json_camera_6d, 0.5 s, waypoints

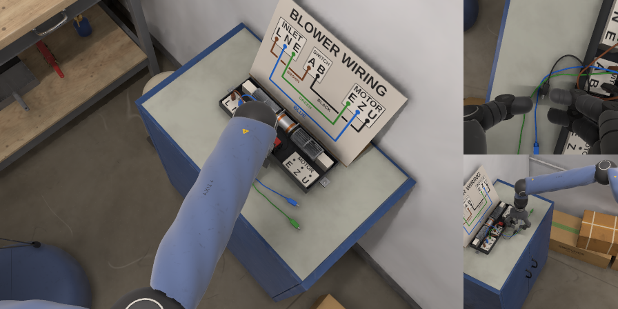R 50 32 1181, 0 25 97, 59 -78 20, 20, tips 0 -22 159, 15 20 160, -15 21 160. Base. Camera 1184, 0 -36 -93
{"arm": {"position": [0.050, 0.032, 1.181], "rotation": [-0.804, -0.575, 0.152, 0.594, -0.778, 0.203], "gripper": 0.020, "thumb": [0.000, -0.022, 0.159], "index": [0.015, 0.020, 0.160], "middle": [-0.015, 0.021, 0.160]}, "base": [0.000, 0.000, 0.000]}

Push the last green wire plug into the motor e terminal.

{"arm": {"position": [0.061, 0.043, 1.224], "rotation": [-0.620, -0.733, 0.281, 0.785, -0.579, 0.222], "gripper": 0.020, "thumb": [0.000, -0.022, 0.159], "index": [0.015, 0.021, 0.160], "middle": [-0.015, 0.020, 0.160]}, "base": [0.000, 0.000, 0.000]}
